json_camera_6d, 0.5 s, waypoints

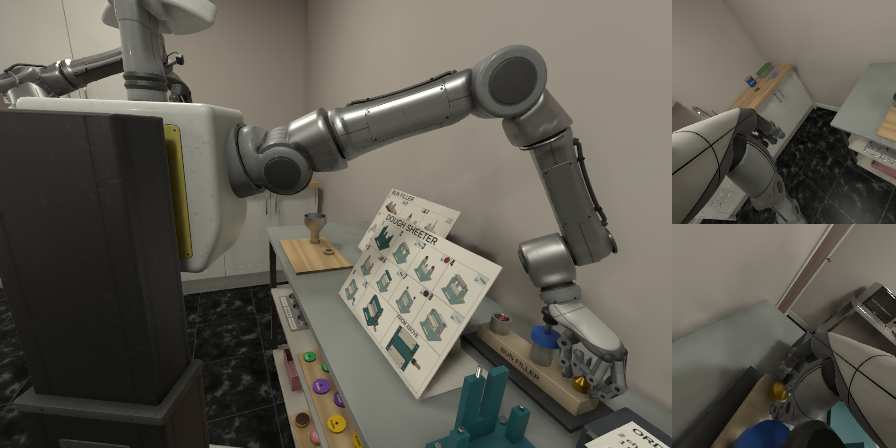R 456 287 560, -4 96 29, 44 28 -85, 29, tips 15 28 134, 26 73 135, 7 73 135, -11 44 68. L -539 -378 1066, -4 96 29, -7 28 -96, 104, tips 9 10 133, 25 -112 135, 7 -113 135, -11 -113 131. Base. Camera 491, 4 -96 -29
{"right": {"position": [0.456, 0.287, 0.560], "rotation": [0.895, -0.092, 0.437, 0.445, 0.279, -0.851], "gripper": 0.029, "thumb": [0.015, 0.028, 0.134], "index": [0.026, 0.073, 0.135], "middle": [0.007, 0.073, 0.135], "ring": [-0.011, 0.044, 0.068]}, "left": {"position": [-0.539, -0.378, 1.066], "rotation": [0.996, 0.062, -0.059, -0.074, 0.284, -0.956], "gripper": 0.104, "thumb": [0.009, 0.010, 0.133], "index": [0.025, -0.112, 0.135], "middle": [0.007, -0.113, 0.135], "ring": [-0.011, -0.113, 0.131]}, "base": [0.000, 0.000, 0.000]}

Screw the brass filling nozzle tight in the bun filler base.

{"right": {"position": [0.454, 0.288, 0.559], "rotation": [0.814, -0.135, 0.565, 0.580, 0.264, -0.771], "gripper": 0.028, "thumb": [0.015, 0.028, 0.134], "index": [0.026, 0.072, 0.135], "middle": [0.007, 0.072, 0.135], "ring": [-0.011, 0.044, 0.071]}, "left": {"position": [-0.539, -0.378, 1.065], "rotation": [0.996, 0.061, -0.059, -0.074, 0.283, -0.956], "gripper": 0.104, "thumb": [0.009, 0.010, 0.133], "index": [0.025, -0.112, 0.135], "middle": [0.007, -0.113, 0.135], "ring": [-0.011, -0.113, 0.131]}, "base": [0.000, 0.000, 0.000]}
